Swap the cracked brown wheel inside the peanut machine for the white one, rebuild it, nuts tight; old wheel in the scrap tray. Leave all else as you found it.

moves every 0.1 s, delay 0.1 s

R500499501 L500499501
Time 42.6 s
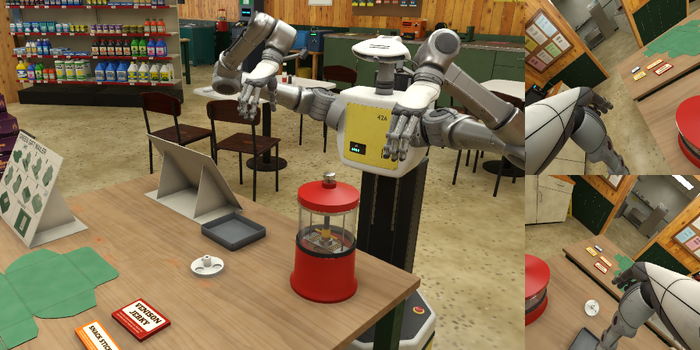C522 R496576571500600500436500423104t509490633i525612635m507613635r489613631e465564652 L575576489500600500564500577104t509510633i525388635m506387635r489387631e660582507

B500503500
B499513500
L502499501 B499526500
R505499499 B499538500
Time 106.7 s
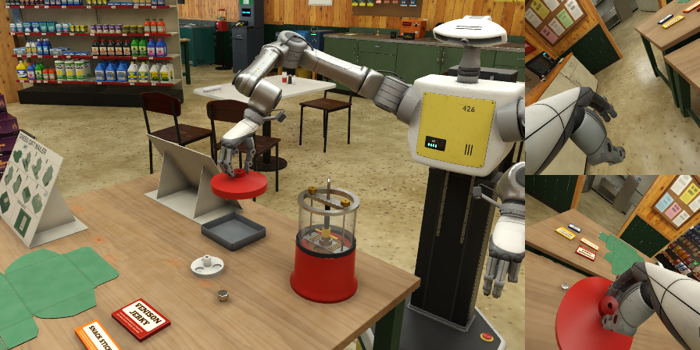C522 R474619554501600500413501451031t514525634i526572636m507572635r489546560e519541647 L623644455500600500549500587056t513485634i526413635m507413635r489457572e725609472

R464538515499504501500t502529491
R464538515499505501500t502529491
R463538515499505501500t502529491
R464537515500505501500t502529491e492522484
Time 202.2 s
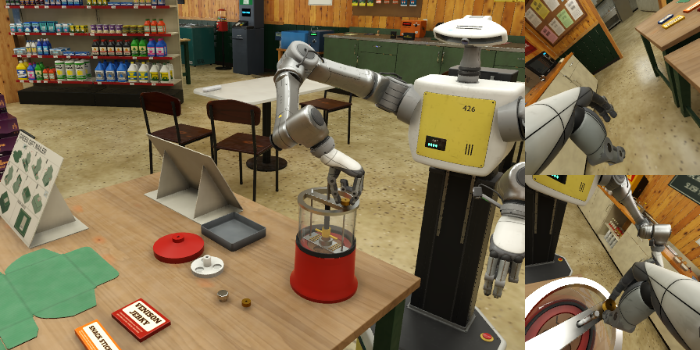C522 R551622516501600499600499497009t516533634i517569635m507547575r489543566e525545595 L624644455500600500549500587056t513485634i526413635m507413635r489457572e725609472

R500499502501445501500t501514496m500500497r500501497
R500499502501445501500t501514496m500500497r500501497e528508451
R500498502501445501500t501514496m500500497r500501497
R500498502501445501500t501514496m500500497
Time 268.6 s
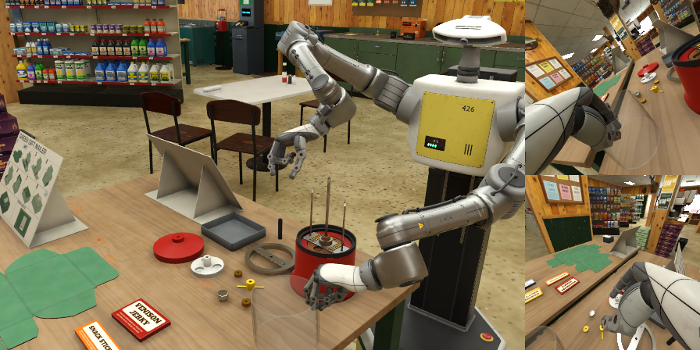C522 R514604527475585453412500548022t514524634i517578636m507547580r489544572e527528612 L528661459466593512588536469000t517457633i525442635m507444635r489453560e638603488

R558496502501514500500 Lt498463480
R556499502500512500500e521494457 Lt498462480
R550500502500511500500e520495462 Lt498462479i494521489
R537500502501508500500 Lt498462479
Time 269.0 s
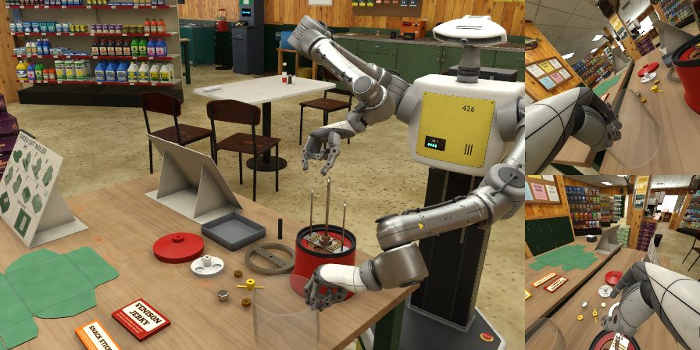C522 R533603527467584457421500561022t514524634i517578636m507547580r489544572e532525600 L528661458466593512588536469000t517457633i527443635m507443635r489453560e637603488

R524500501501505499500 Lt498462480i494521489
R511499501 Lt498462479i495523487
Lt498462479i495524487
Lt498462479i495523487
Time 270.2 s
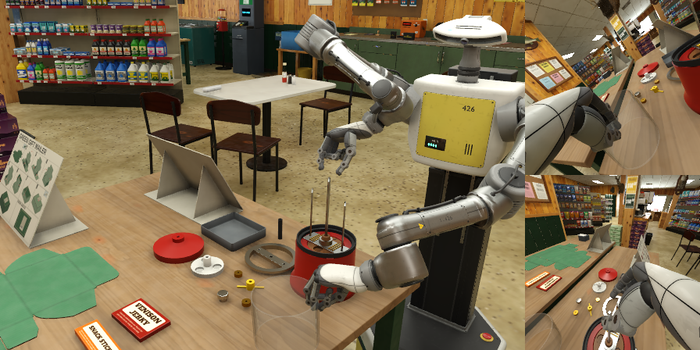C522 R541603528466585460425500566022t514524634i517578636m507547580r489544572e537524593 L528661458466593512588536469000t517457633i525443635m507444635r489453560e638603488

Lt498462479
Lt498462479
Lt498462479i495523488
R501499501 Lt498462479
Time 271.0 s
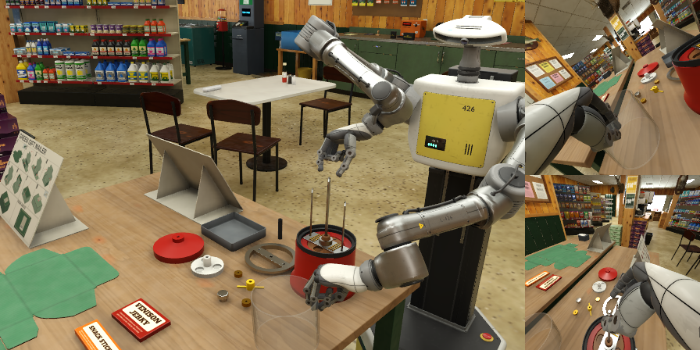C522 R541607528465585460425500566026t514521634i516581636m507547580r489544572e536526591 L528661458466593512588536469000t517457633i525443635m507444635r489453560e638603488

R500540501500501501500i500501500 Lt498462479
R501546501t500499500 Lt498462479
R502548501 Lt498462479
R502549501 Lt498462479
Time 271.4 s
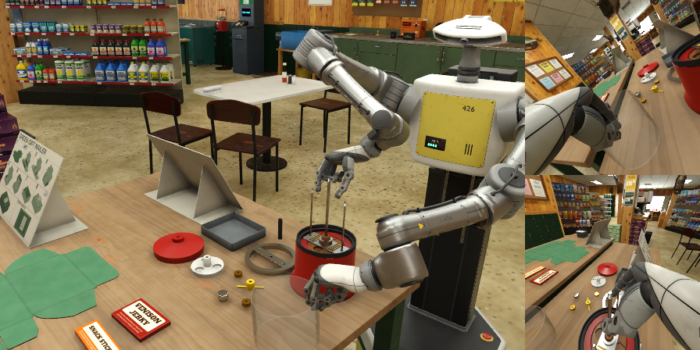C522 R541625528464585461425499566028t514520634i516582636m507547580r489544572e535537583 L528661458466593512588536469000t517457633i525443635m507444635r489453560e638603488

R501549502e498534481 Lt498462479
R501549501e499533482 Lt498462479
R501547501e501532483 Lt498462479
R502539501e500529487 Lt498462479
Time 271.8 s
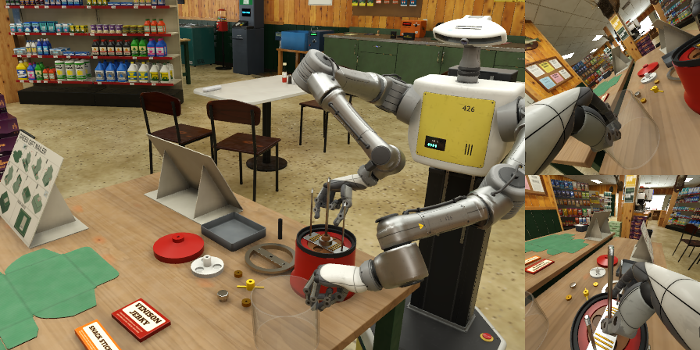C522 R541646528464585461425499566028t514520634i516582636m507547580r489544572e535551576 L528661458466593512588536469000t517457633i525443635m507444635r489453560e638603488

R501530501 Lt498462479
R501520501 Lt498462479i495522488
R501514502 Lt498462479
R501507502 Lt498462479
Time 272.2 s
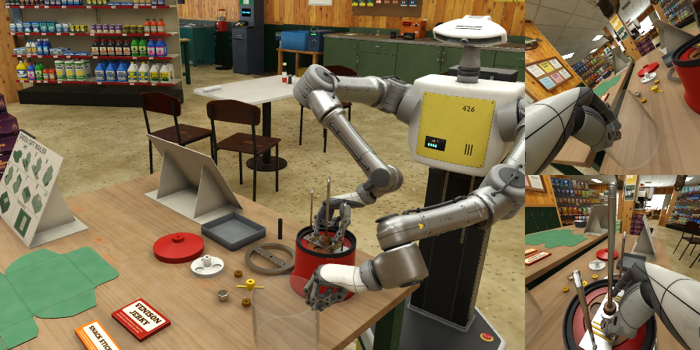C522 R541656528464585461425499566028t514520634i516582636m507547580r489544572e535558573 L528661458466593512588536469000t517457633i525443635m507444635r489453560e638603488

Lt498462479
Lt498462479
Lt498462479
Rt500501500i500498500 Lt498462479
Rt501504500i500495500 Lt498462479
Rt501505500i500495500 Lt498462479
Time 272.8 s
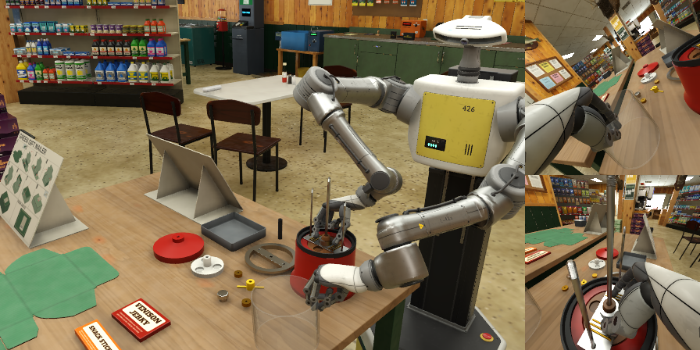C522 R541657528464585461425500566027t514520634i516581636m507547580r489544572e535559573 L528661458466593512588536469000t517457633i526443635m507444635r489453560e638603488

Ri500494500 Lt498462479
Rt500500501i500494500 Lt498462479
Rt500498500i500494500 Lt498462479
Rt500501500i500498500 Lt498462479
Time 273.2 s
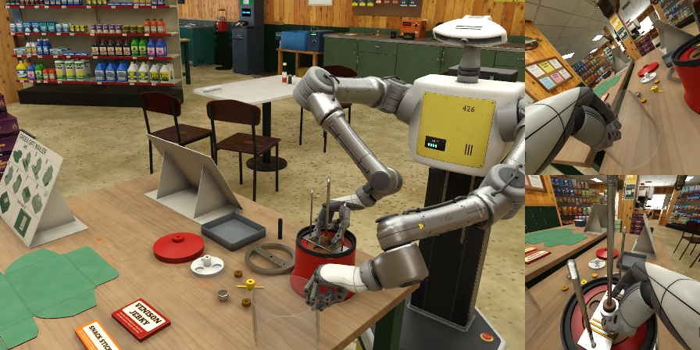C522 R541657528464585461425499566021t514523634i516575636m507547580r489544572e535559573 L528661458466593512588536469000t517457633i526443635m507444635r489453560e638603488

Rt501508498i501493498m500500499r500500499 Lt498462479
Rt501516497i501486496m500500497r500500497 Lt498462479
Rt501513498i501488497m500500496 Lt498462479
Rt501509499i501492498r500500497 Lt498462479
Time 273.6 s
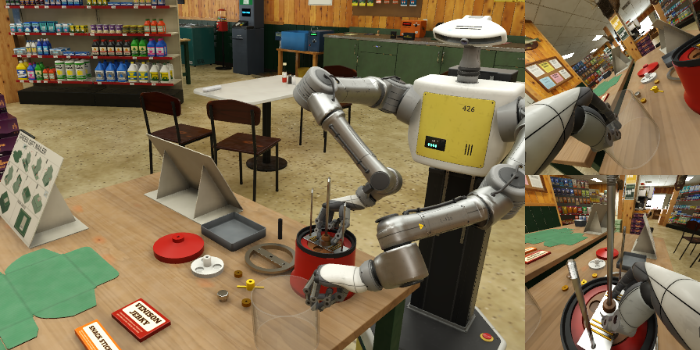C522 R541657528464585461425499566019t514525634i516573635m507547577r489544569e535559573 L528661458466593512588536469000t517457633i526443635m507444635r489453560e638603488

R501493501t500508499m500500497r500500497 Lt498462479
R501486500t500508498m500500497r500500497 Lt498462479
R501476500t500509498m500500497r500500497 Lt497462479
R501469501t501509498m500500497r500501497 Lt497462479
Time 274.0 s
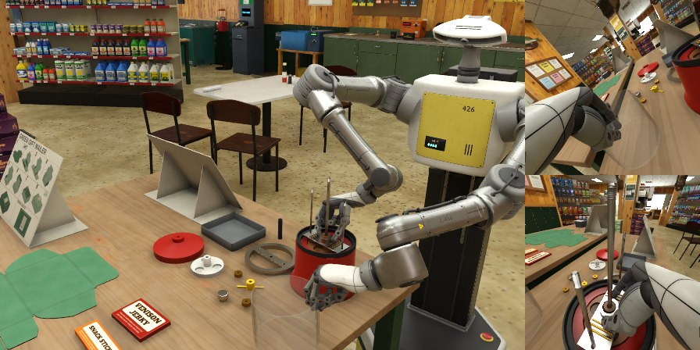C522 R541652528465585461425499566020t514524634i517573635m507547573r489544566e535555574 L527661458466593512588536469000t517457633i526443635m507444635r489453560e638603488

R501461501t500511498i501490498m500500497r500501497 Lt497462479
R501455501t500513498i501488497m500500497r500501497 Lt497462479
R501452501t501515497i502486496m500500497r500501497 Lt497462479
R501452501t501517496i502484495m500501498 Lt497462479i495521489
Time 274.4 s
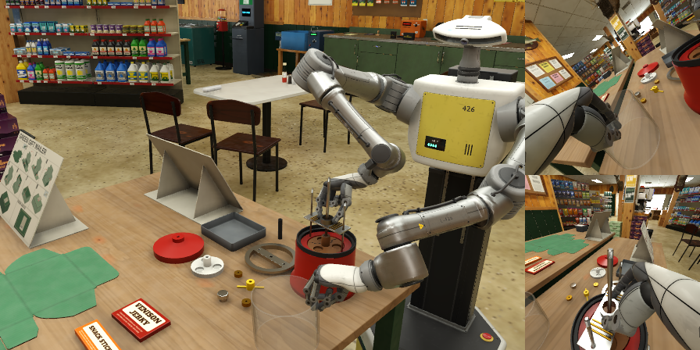C522 R541635528465585460425500566019t514525634i516573635m507547570r489545562e534543580 L528661458466593512588536469000t517457633i526443635m507444635r489453560e638603488

R501452501500500500500t501519495i503482494m500501498r500501499 Lt497462479
R501452500t501520495i502481494m500502499r500501499e504471517 Lt497462479i495522489
R501453501t501520495m500501499e505472517 Lt497462479i495523488
R501453500t501520495e505475516 Lt497462479
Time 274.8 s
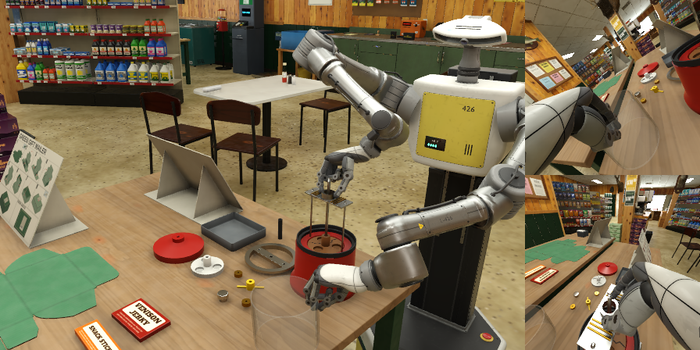C522 R541618528465585460425500566019t514525634i516572635m507549568r489546560e535534586 L527661459466593512588536469000t517457633i525442635m507444635r489453560e638603488

R501459500t501520495 Lt497462479
R501467502t501520495 Lt497462479i495522489
R500480511500501500500t501520495i503482495 Lt497462479
R499491522500502500500t501520495 Lt497462479
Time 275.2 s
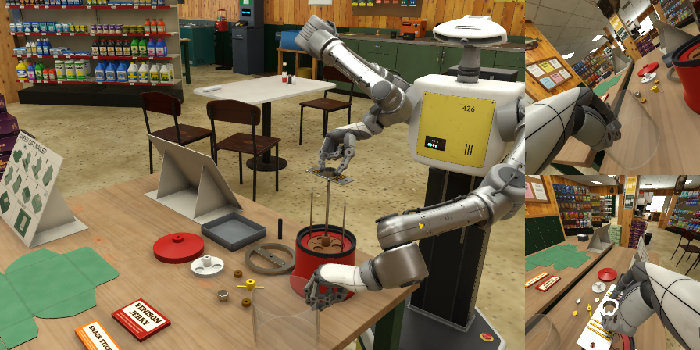C522 R541603529465585460425500566019t514525634i516572635m507549568r489546560e537525592 L528661458466593512588536469000t517457633i525442635m507444635r489453560e638603488

R497498537500504501500t501520495 Lt497462479i495523488
R496499548500505501500t500519495e496488527 Lt497462479
R496499554500506500500t500519495e497485533 Lt497462479
R497499556500507500500t500519495e494491534 Lt497462479i494521489
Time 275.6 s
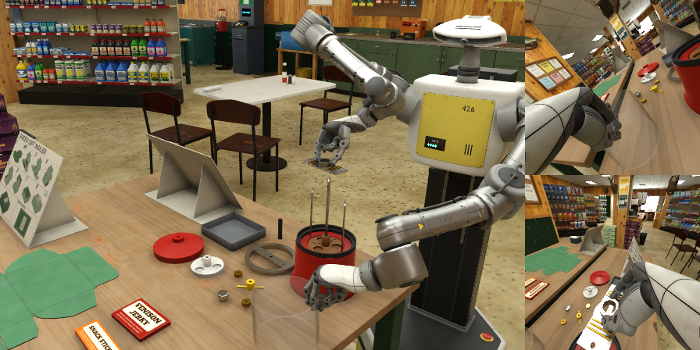C522 R539602547462584462429500571019t514525634i516572635m507549568r489546560e534519606 L527661459466593512588536469000t517457633i526443635m507444635r489453560e638603488

R496505555500507500500t500519495e489501533 Lt497462479
R496513552501508500500t500519495e486507527 Lt497462479
R496527542501508500500t500519495e487515509 Lt497462479
R498540530501508500500t500519495e487523490 Lt497462479i494520490
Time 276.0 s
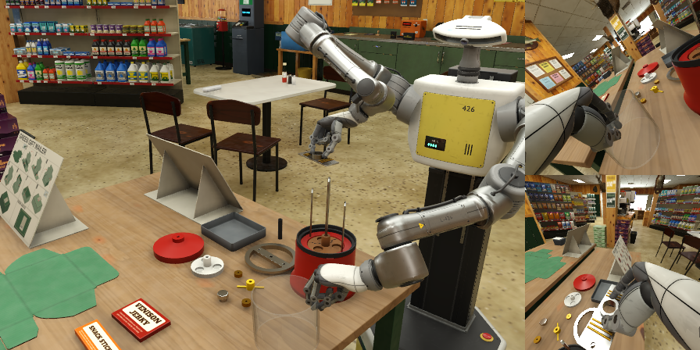C522 R537608568459584465437500577019t514525634i516572635m507549568r489546560e530521617 L528661459466593512588536469000t517457633i527443635m507444635r489453560e638603488

R500550518501507500500t500519495e488530474 Lt497462479
R501553511501507500500t500519495e489535467 Lt497462479i494521489
R502554508501507500500t500519495e490539465 Lt497462479i495522488
R502553508500506499500t500519495e491542470 Lt497462479
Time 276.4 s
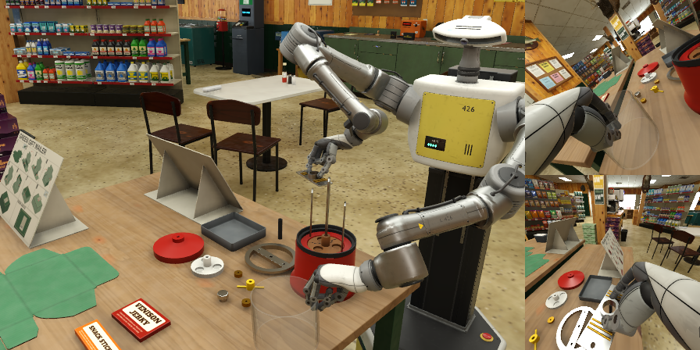C522 R536630574455584471445499583019t514525634i516572635m507549568r489546560e525535605 L527661458466593512588536469000t517457633i525442635m507444635r489453560e638603488

R502553508500506499500t500519495e492544473 Lt497462479
R502553509500506500500t500519495e494545474 Lt497462479
R501553508500506500500t500519495 Lt497462479
R501553507500506500500t499519495i503481494 Lt497462479
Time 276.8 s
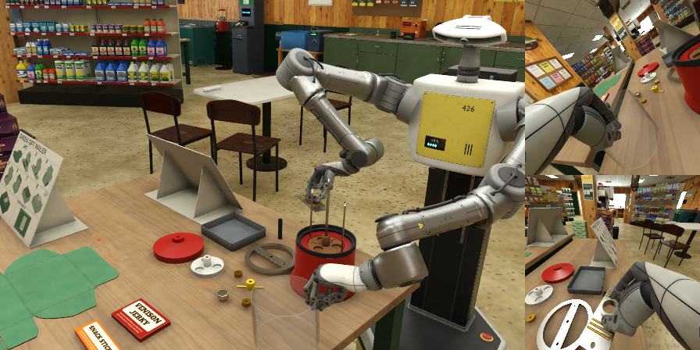C522 R536653577453584475452499588019t514525634i516572635m507549568r489546560e523554594 L527661459466593512588536469000t517457633i525443635m507444635r489453560e637602488

R501553507500506499500t499519495 Lt497462479
R502553508500506499500t499519495e496551494 Lt497462479
R501549507500504500500t499519495e498549496 Lt497462479
R501543505500502500500t499519495e501542497 Lt497462479
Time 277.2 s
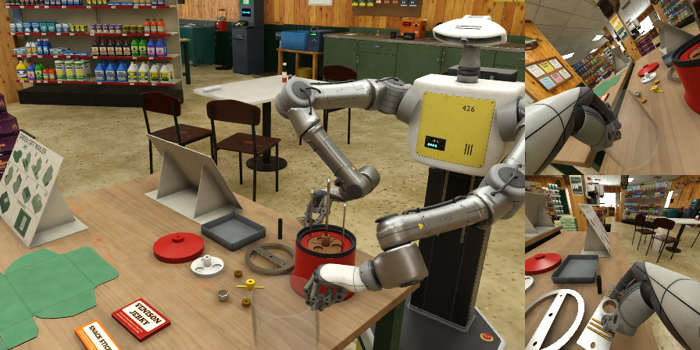C522 R536675580451585479459499591019t514525634i516572635m507549568r489546560e521575590 L527661458466593512588536469000t517457633i525443635m507444635r489453560e638603488

R502535502499501500500t499519495e504531494 Lt497462479
R502529501t499519495 Lt497462479
R502520501t499519495 Lt497462479
R502512501t499520495 Lt497462479
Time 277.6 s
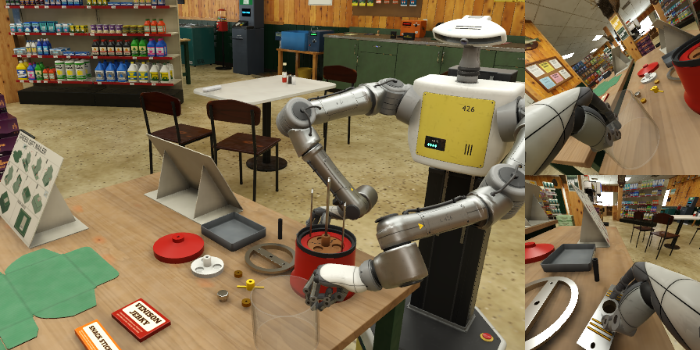C522 R536688580451584479460500592019t514525634i516572635m507549568r489546560e523586588 L527661458466593512588536469000t517457633i525443635m507444635r489453560e638603488

R501505500t499520495 Lt497462479
R501501500t499520495 Lt497462479
Rt499519495 Lt497462479
Rt499519495 Lt497462479
R501499500t499519495 Lt497462479
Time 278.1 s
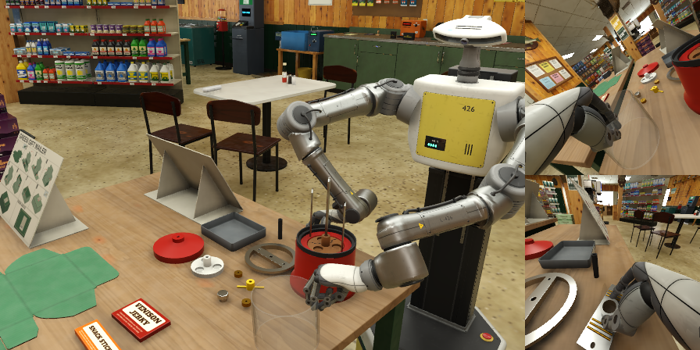C522 R536690580451585479460500592019t514525634i516572635m507549568r489546560e523587588 L528661459466593512588536469000t517457633i525443635m507444635r489453560e638603488

Rt499519495 Lt497462479
Rt499519495 Lt497462479
Rt499519495 Lt497462479
Rt499519495 Lt497462479
Rt499519495 Lt497462479
Rt499519495 Lt497462479
Rt499519495 Lt497462479
Rt499519495 Lt497462479
Rt499511498i502490498 Lt497462479
Rt500501500i500499500 Lt497462479i495521489
Rt500499500i500501500 Lt497462479
Lt497462479
Rt500499500i500500499 Lt497462479
Rt500499500i500501500 Lt497462479
Rt499495500i500504500 Lt497462479
Rt499494500i500507501m500499505r500498505 Lt497462479
Rt499494500i500506500m500498508 Lt497462479
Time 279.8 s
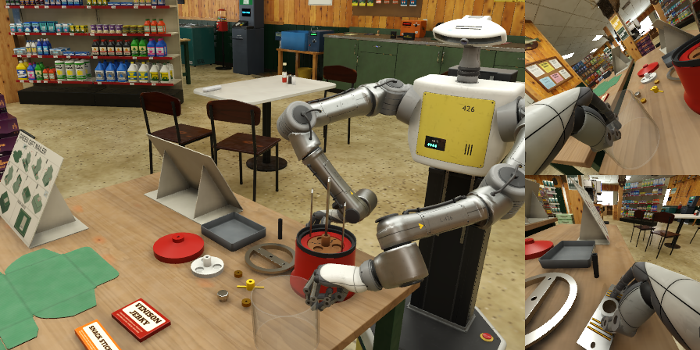C522 R536690580451585479460500592025t514522634i516577635m507549568r489546560e523587588 L528661459466593512588536469000t517457633i526443635m507444635r489453560e638603488

Rt499495500m500499509r500499507 Lt497462479
Rm500500507r500499506 Lt497462479
Rm500500505r500499506 Lt497462479
R503495501 Lt497462479
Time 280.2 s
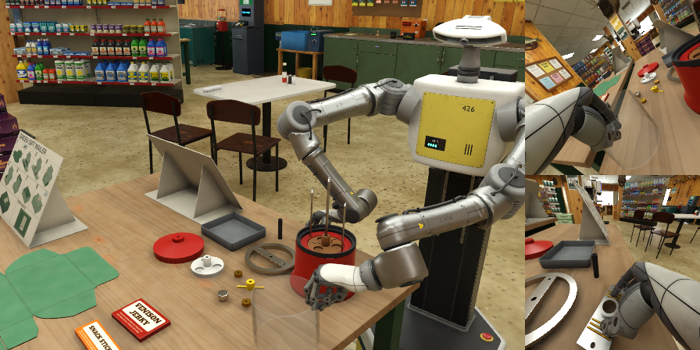C522 R536690580451585479460500592031t513518634i516582635m507547578r489544569e523587588 L528661459466593512588536469000t517457633i526443635m507444635r489453560e638603488

R507487503t500499500 Lt497462479
R510475504t500502500 Lt497462479
R509462504t501503500 Lt497462479
R506453501501499500500 Lt497462479
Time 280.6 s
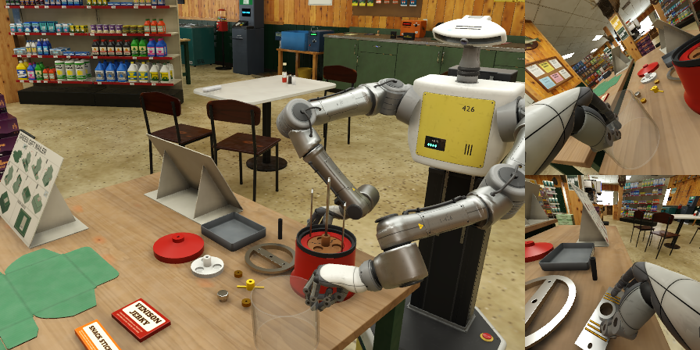C522 R539683581451585479460500592031t513517634i516582635m507547580r489543571e522581588 L527661459466593512588536469000t517457633i526443635m507444635r489453560e638603488

R504448497501498500500 Lt497462479
R502445492500496500500t500501500 Lt497462479
R501444489500495501500 Lt497462479
R501444488500494501500e505452509 Lt497462479
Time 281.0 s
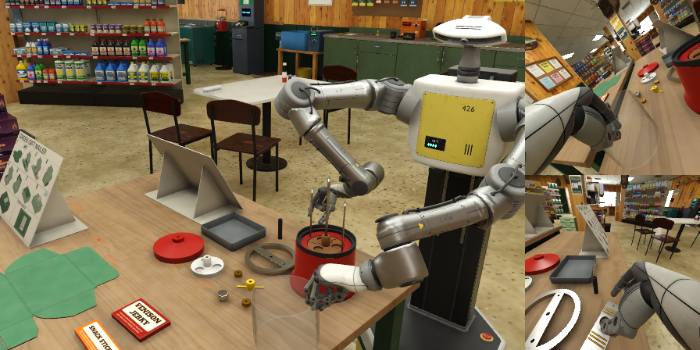C522 R540661579453585477456500590029t513519634i516582635m507547580r489543571e521563592 L528661458466593512588536469000t517457633i526443635m507444635r489453560e638603488

R501444488500493501500e507451511 Lt497462479
R501444488500493500500e508452516 Lt497462479
R501444488501494500500 Lt497462479
R501445487500494501500 Lt497462479
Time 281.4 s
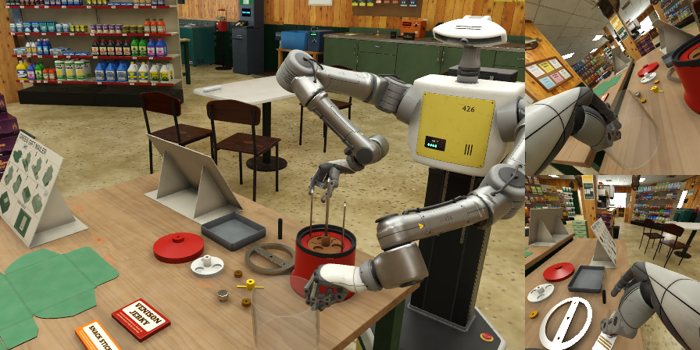C522 R540639574455585472448500585029t513519634i516582635m507547580r489543571e524543599 L528661458466593512588536469000t517457633i526443635m507444635r489453560e638603488

R501444487500493501500e513454522 Lt497462479
R501445485500493501500e518451521 Lt497462479
R502446482500493501500e517456522 Lt497462479
R502452474500493500500e514470515 Lt497462479
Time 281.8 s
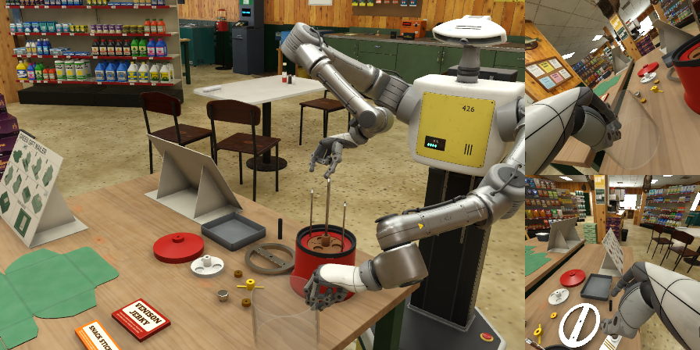C522 R540617568457585468440500580029t513519634i516582635m507547580r489543571e530524608 L528661459466593512588536469000t517457633i526443635m507444635r489453560e637603488

R502464463500492500500e512483500 Lt497462479
R502477453500492501500e512492483 Lt497462479
R502489447500493501500e512500471 Lt497462479
R503496445499493501500e511504467 Lt497462479
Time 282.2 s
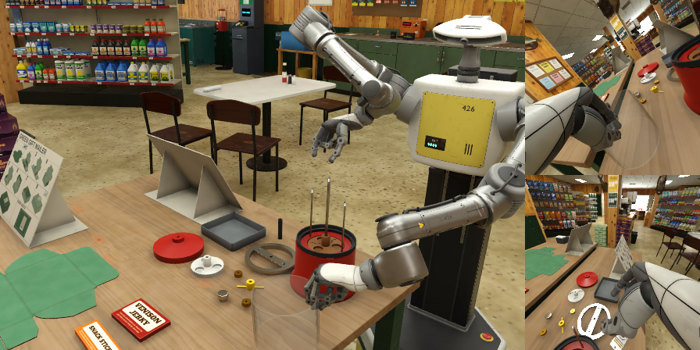C522 R540604552461585465432499573029t513519634i516582635m507547580r489543571e536519604 L528661459466593512588536469000t517457633i526443635m507444635r489453560e637603488

R503499447499493500500e510507467 Lt497462479
R503499456499494500500 Lt497462479
R502500469499496500500 Lt497462479
R502500482499497501500 Lt497462479
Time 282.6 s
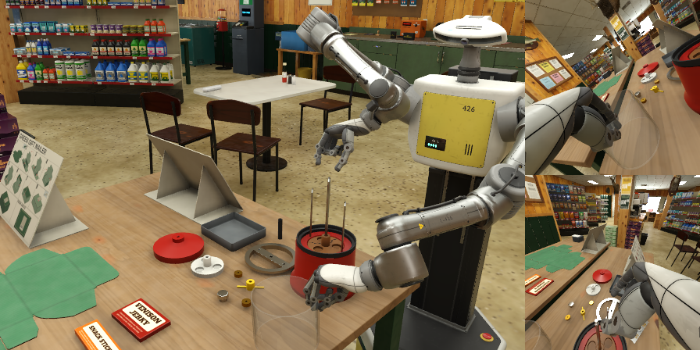C522 R541603532464585462426499568029t513519634i516582635m507547580r489543571e539520594 L528661458466593512588536469000t517457633i526443635m507444635r489453560e638603488

R501500492 Lt497462479
Lt497462479
Lt497462479
Lt497462479
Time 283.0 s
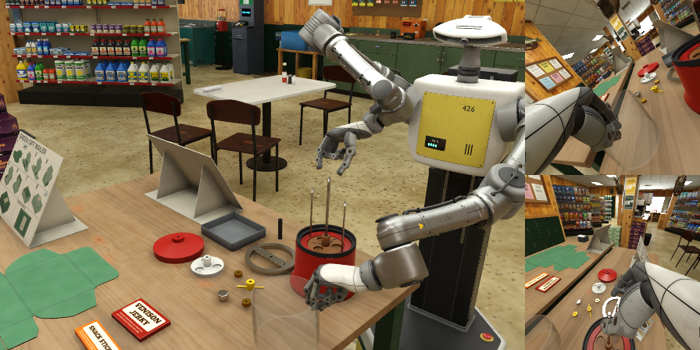C522 R541603528464585461425499566029t513519634i516582635m507547580r489543571e540521592 L528661458466593512588536469000t517457633i526443635m507444635r489453560e638603488

Lt497462479
Lt497462479
Lt497462479
Lt497462479
R501503501t501503500i500498500 Lt497462479
R502512501499500499500t501504500i500496500 Lt497462479
R502524500499499499500t501504500i500496500 Lt497462479
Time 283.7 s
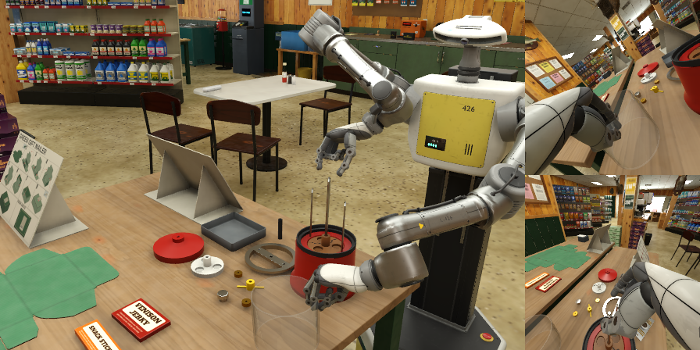C522 R541605528465585460425500566026t514522634i516580635m507547580r489543571e539522591 L528661458466593512588536469000t517457633i526443635m507444635r489453560e638603488

R501536500t500503500i500497500 Lt497462479
R501544500t500499500i499500500 Lt497462479
R501548501t500501500i500499500 Lt497462479
R502548501t501509499i501491499m500500498r500500498e498529478 Lt497462479
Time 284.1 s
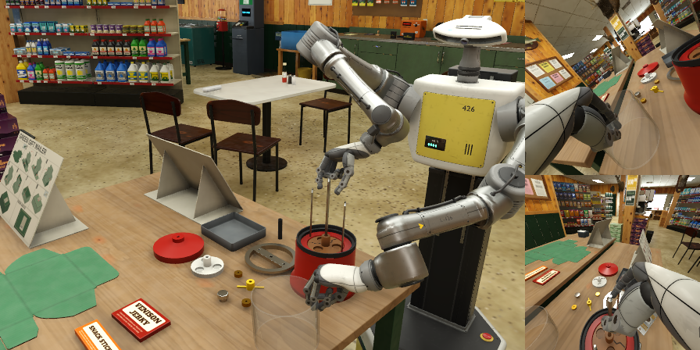C522 R541623528465585460424501566023t514523634i516578635m507547580r489543571e537532584 L528661458466593512588536469000t517457633i526443635m507444635r489453560e638603488

R501548502t500501500i500499500m500500501r500500501 Lt497462479
R502548501m500500501r500500501 Lt497462479
R501547501r500500501 Lt497462479
R501541501 Lt497462479
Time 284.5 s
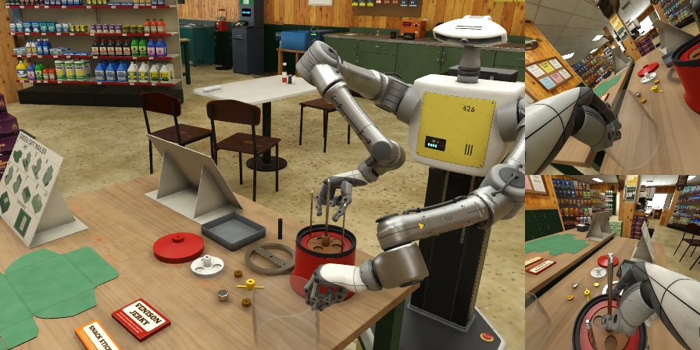C522 R541643528465585460425500566021t514525634i516577635m507547580r489543572e537545575 L528661458466593512588536469000t517457633i526443635m507444635r489453560e638603488

R501533502 Lt497462478
R501524502 Lt497462478
R501516501 Lt497462479
R501510501 Lt497462479
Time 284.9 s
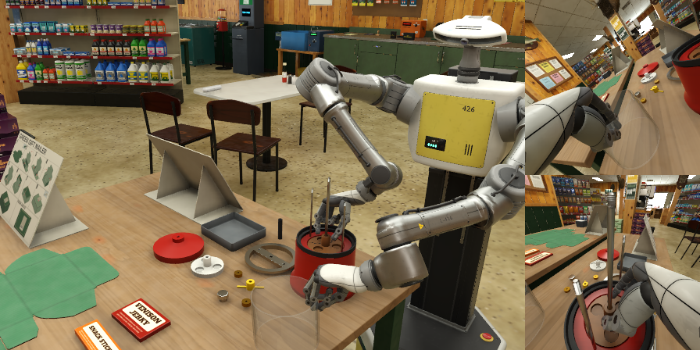C522 R541655528465585460424501566021t514524634i516577635m507547580r489543571e537554572 L528661458466593512588536469000t517457633i526443635m507444635r489453560e638603488

Lt497462479
Lt497462479
Lt497462479
Lt497462479
Rt501503500i500498500 Lt497462479
Rt501505500i500496500 Lt497462479
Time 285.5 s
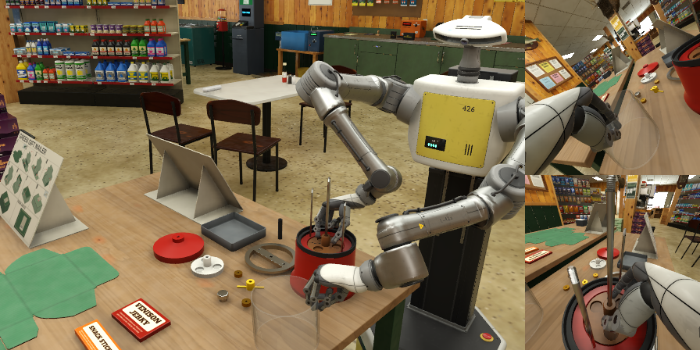C522 R541656528466585460424501566021t514524634i516577635m507547580r489543571e537555572 L528661458466593512588536469000t517457633i526443635m507444635r489453560e638603488

Ri500496500 Lt497462479
Rt501504500i500496500 Lt497462479
Rt501503500i500496500 Lt497462479
Rt501503500i500496500 Lt497462479
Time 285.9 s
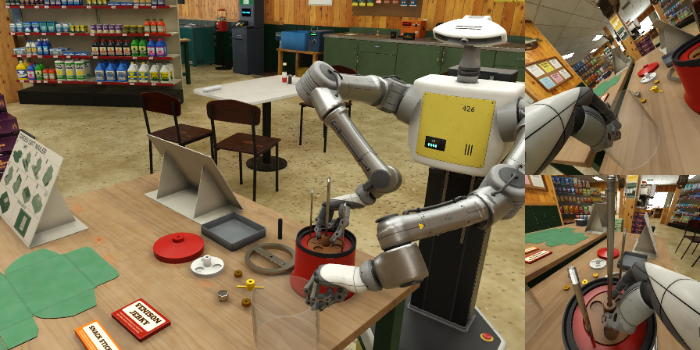C522 R541656528466585460424501566014t515530634i517573635m507547580r489543571e537555572 L528661458466593512588536469000t517457633i526443635m507444635r489453560e638603488

Rt501503500i500496500 Lt497462479
Rt501503500i500496500 Lt497462479
Rt500499500i500498500 Lt497462479
Rt500506498i500494498m500500499r500500499 Lt497462479
Rt501514496i502487496m500500497r500500497 Lt497462479
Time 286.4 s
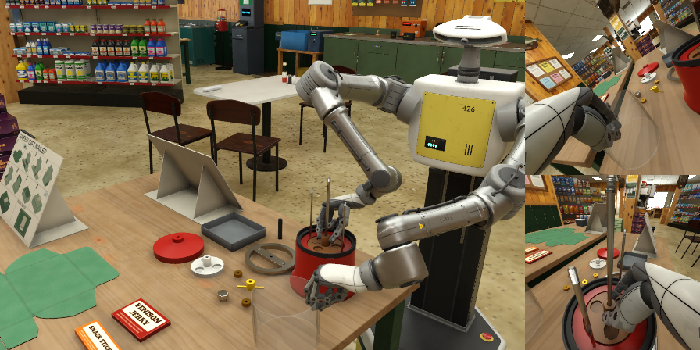C522 R541656528466585460424501566011t515531634i517569636m507547580r489543571e537555572 L528661458466593512588536469000t517457633i526443635m507444635r489453560e638603488

Rt502520494i503481494m500500496 Lt497462479
R501495501t502519494i503482494r500500497 Lt497462479
R501488501t502519494i503482494m500500497r500500497 Lt497462479
R501479501t502519494m500500497r500500497 Lt497462479
